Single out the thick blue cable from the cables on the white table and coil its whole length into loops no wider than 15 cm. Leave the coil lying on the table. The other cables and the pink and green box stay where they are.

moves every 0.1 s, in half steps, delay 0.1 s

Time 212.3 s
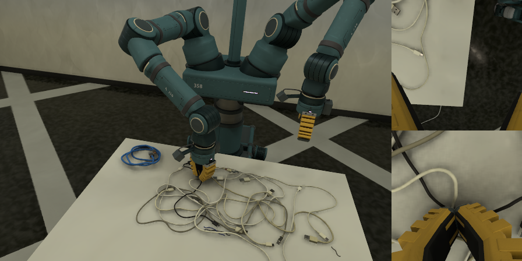C532 R512648422500600500434500575000e459558473 L588613434500600500532500595087e623501478

R498498502502488500500 L500500500
R500490500
R500478500
R500472500
R500470500
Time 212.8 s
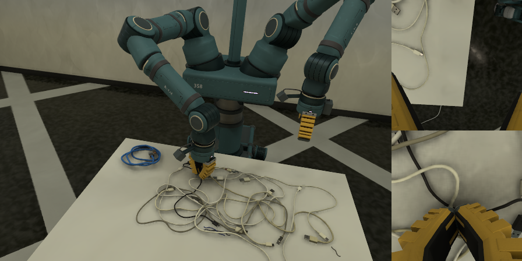C532 R511646422500600500428500569000e458557474 L588613434500600500532500595087e623501478

R500476500
R500482500
R500490500
hold
hold
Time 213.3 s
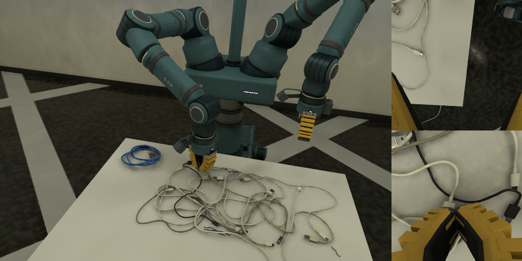C532 R511640422500600500428500570000e458553475 L588613434500600500532500595087e623501478

R493502495500508500510
R487506490500516500500
R482508485500524500500
R479510482500528500517e496510501
R477512482500530500500e493512503
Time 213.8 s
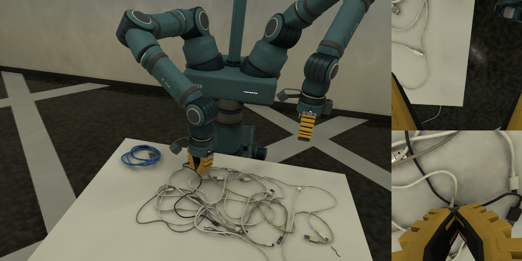C532 R509641420500600500436500577000e457553475 L588613434500600500532500595087e623501478

R480514485500526500500e496514501
R487522490500516500500
R497528495
R500528500
R500522500
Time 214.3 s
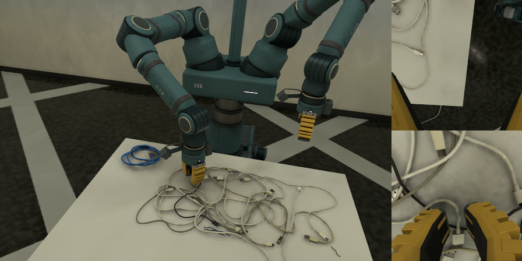C532 R505646417500600501452500588019e457558474 L588613434500600500532500595087e623501478

hold
hold
R500500500500500500481
hold
hold
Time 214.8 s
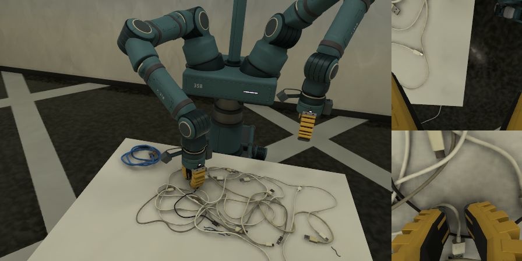C532 R505649417500600500451500587019e458559474 L588613434500600500532500595087e623501478

hold
hold
hold
hold
hold
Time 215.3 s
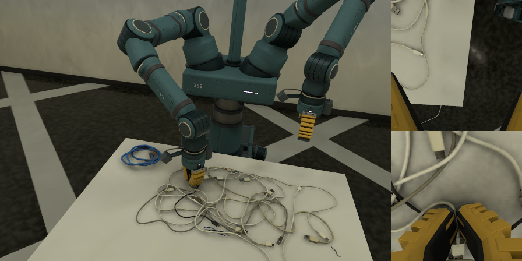C532 R505649417500600500452500587000e458559474 L588613434500600500532500595087e623501478

hold
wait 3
R496496497500498500500
R491490494500496500500
R485484493498492500500
R485480495498488500500
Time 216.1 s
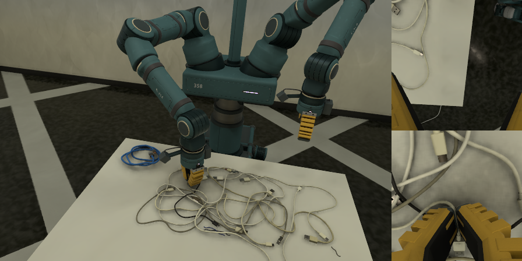C532 R503648416500600500450500586000e457559474 L588613434500600500532500595087e623501478

R488478498500484502500
R490476500500482502500
R491482505500480500500
R490492509502478500500e487500508
R494500511502476500500
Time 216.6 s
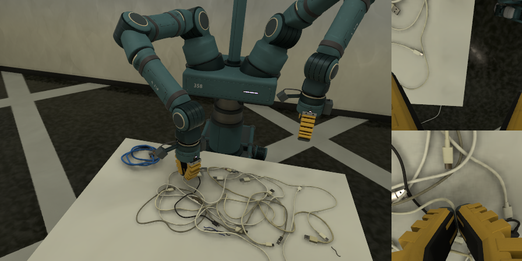C532 R500642416500600500436500577000e455555476 L588613434500600500532500595087e623501478

R494506509500478500500
R495510507500486500500
R497514504500494500500
R502514502
R502512502
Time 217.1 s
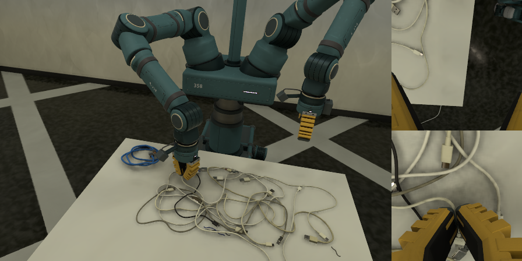C532 R499645418500600500426500567000e453556477 L588613434500600500532500595087e623501478

hold
hold
hold
R500504498500498500500
R498508498500496500500
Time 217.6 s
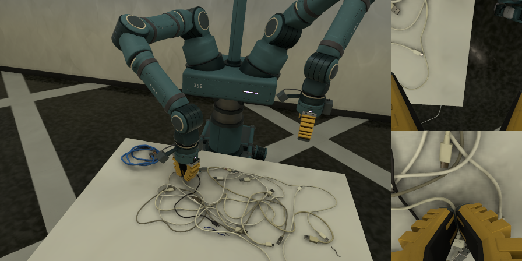C532 R499646419500600500426500567000e453557477 L588613434500600500532500595087e623501478

R498512498500496500500
R498512498
R500510498500498500500
R500506498500496500516
hold
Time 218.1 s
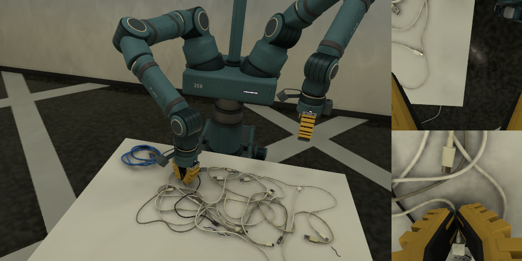C532 R499649418500600500424500565000e454559476 L588613434500600500532500595087e623501478

hold
hold
R500496500
R500476502
R499456504500500500507e491476507
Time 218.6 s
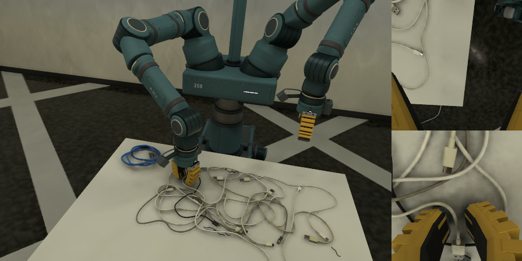C532 R499648418500600500423500564018e454559476 L588613434500600500532500595087e623501478

R496440512500496500500e481464515
R492434523500492500516e474452524
R489434541500486498500
R485442556502480500517
R484440560500476500500
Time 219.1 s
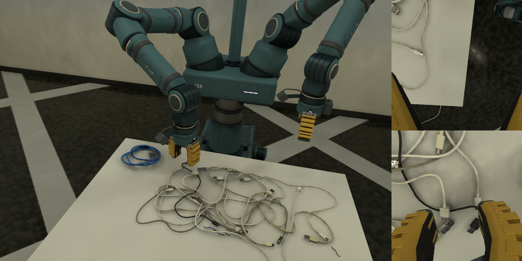C532 R497631425500600500418500558051e448548481 L588613434500600500531500595087e623501478

R484442562500476500513e462446548
R485446564502476500500e466454547
R485452568502478500506e470452550
R488458571502478500500e473454550
R490460571502478500504e475456553
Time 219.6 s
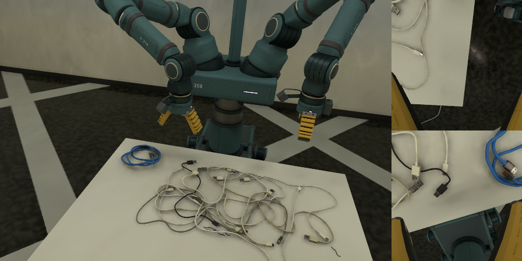C532 R493617443500600499408500539081e439533494 L588613434500600500532500595087e623501478

R491464565502482500500
R491472553500486498500
R493478543500488498500
R497484532502490500500
R499490518
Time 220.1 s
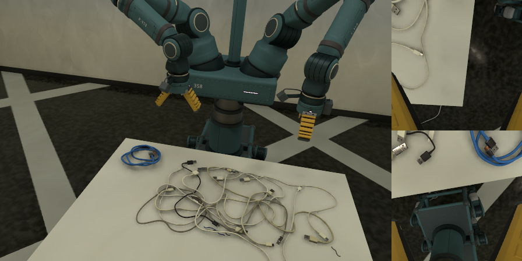C532 R491608459500600500403500523085e434521508 L588613434500600500531500595087e623501478

hold
hold
hold
R503510494500510500496
R506520487500520500487
R509526481500528500500e504522474
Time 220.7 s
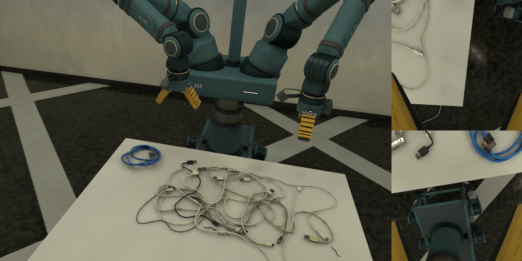C532 R491609459500600500404500528085e435522507 L588613434500600500532500595087e623501478

R513530480500536500482e505526470
R513534480500538500500
R513534480500536500489
R513534480500538500500
R512532478498536500489
